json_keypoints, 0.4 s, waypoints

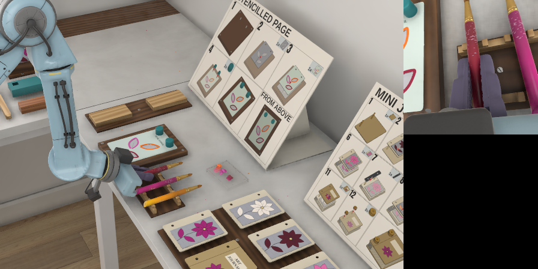R 558 -28 22, 86 -2 -50, -3 -100 -2, 10. Camera 87 -1064 935, 42 70 -58, 86 -50 2
{"arm": {"points": [454.4, -26.0, 82.3, 558.5, -13.3, 22.0, 557.5, -43.2, 21.4]}}

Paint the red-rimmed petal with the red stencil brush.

{"arm": {"points": [488.0, -40.0, 133.4, 580.0, -32.0, 56.2, 579.3, -52.4, 55.8]}}
